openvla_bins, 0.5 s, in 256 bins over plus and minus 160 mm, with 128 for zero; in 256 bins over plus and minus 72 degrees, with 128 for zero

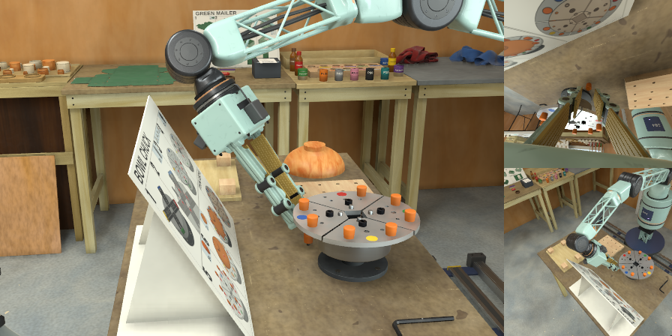R 79 77 1088, 57 82 4, 40 -32 86, 32. Base. Camera 507, -1 -94 -34

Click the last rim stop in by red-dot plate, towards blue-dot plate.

134 135 128 127 128 127 46 128 128 128
